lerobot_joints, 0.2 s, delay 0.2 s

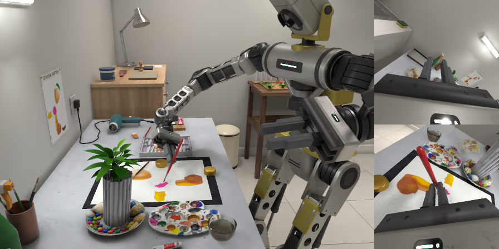R joints 48 54 -74 82 -46 47 56, 466 -166 82, 13 84 -53, 87 16 47, 8. L joints 109 101 -111 117 -102 5 -144, 497 396 386, 96 -28 -10, -20 -86 47, 22. Torso joints 425. Base. Camera 812 762 572, -38 -86 -34, -91 40 0
{"right_j1.pos": 48.3, "right_j2.pos": 53.7, "right_j3.pos": -74.1, "right_j4.pos": 81.7, "right_j5.pos": -46.2, "right_j6.pos": 47.5, "right_j7.pos": 56.1, "right_grip.pos": 7, "left_j1.pos": 108.7, "left_j2.pos": 100.8, "left_j3.pos": -110.5, "left_j4.pos": 117.1, "left_j5.pos": -101.6, "left_j6.pos": 5.3, "left_j7.pos": -144.0, "left_grip.pos": 20, "t1.pos": 424.6, "forward.pos": 0.0, "left.pos": 0.0, "turn_left.pos": 0.0}

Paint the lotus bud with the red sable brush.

{"right_j1.pos": 46.9, "right_j2.pos": 56.1, "right_j3.pos": -74.0, "right_j4.pos": 84.8, "right_j5.pos": -45.9, "right_j6.pos": 46.4, "right_j7.pos": 55.7, "right_grip.pos": 0, "left_j1.pos": 108.7, "left_j2.pos": 100.8, "left_j3.pos": -110.5, "left_j4.pos": 117.0, "left_j5.pos": -101.6, "left_j6.pos": 5.2, "left_j7.pos": -144.0, "left_grip.pos": 20, "t1.pos": 424.6, "forward.pos": 0.0, "left.pos": 0.0, "turn_left.pos": 0.0}
